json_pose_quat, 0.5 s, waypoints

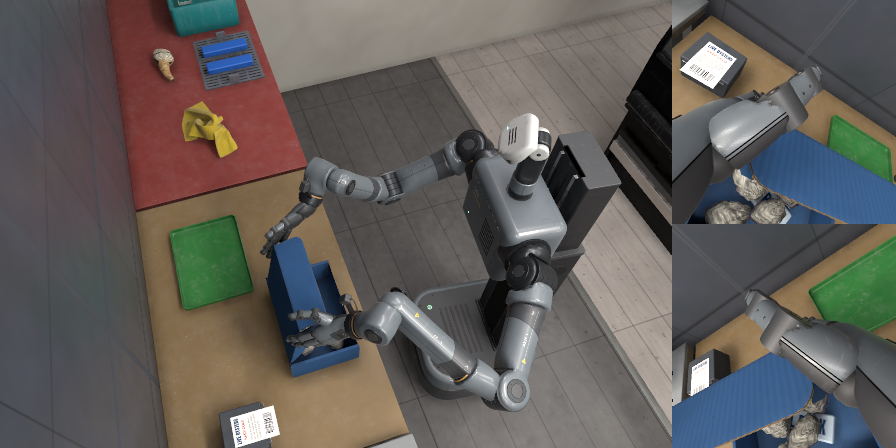R 657 22 1088, -1 89 -45, 84 -24 -48, 51, tips 94 75 65, 33 142 98, 6 145 109, -19 120 115. L 636 197 1091, 22 -86 -46, -75 -45 48, 50, tips 93 -76 65, 33 -140 100, 6 -145 109, -20 -124 114. Base. Camera 667 786 2343, -9 -55 -83, -98 18 -2
{"right": {"position": [0.657, 0.022, 1.088], "rotation": [0.460, -0.747, -0.411, -0.249], "gripper": 0.051, "thumb": [0.094, 0.075, 0.065], "index": [0.033, 0.142, 0.098], "middle": [0.006, 0.145, 0.109], "ring": [-0.019, 0.120, 0.115]}, "left": {"position": [0.636, 0.197, 1.091], "rotation": [0.421, 0.796, -0.311, 0.304], "gripper": 0.050, "thumb": [0.093, -0.076, 0.065], "index": [0.033, -0.140, 0.100], "middle": [0.006, -0.145, 0.109], "ring": [-0.020, -0.124, 0.114]}, "base": [0.000, 0.000, 0.000]}

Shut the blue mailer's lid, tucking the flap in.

{"right": {"position": [0.608, 0.016, 1.045], "rotation": [0.439, -0.698, -0.475, -0.307], "gripper": 0.046, "index": [0.033, 0.143, 0.097], "middle": [0.006, 0.134, 0.118], "ring": [-0.019, 0.117, 0.117]}, "left": {"position": [0.586, 0.189, 1.048], "rotation": [0.395, 0.755, -0.377, 0.361], "gripper": 0.045, "index": [0.033, -0.140, 0.099], "middle": [0.006, -0.135, 0.117], "ring": [-0.020, -0.123, 0.114]}, "base": [0.000, 0.000, -0.001]}
